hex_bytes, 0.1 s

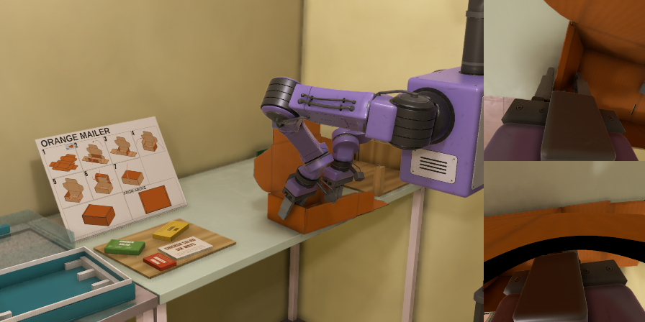R 295 717 1940, -11 99 12, 73 0 68, 7. L 145 693 1790, -31 89 32, 72 0 69, 41. Base. Camera 1554, 0 29 96, 100 -1 0

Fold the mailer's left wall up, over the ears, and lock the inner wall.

800800800800800800FFF8057E280481B812809ACB800800800
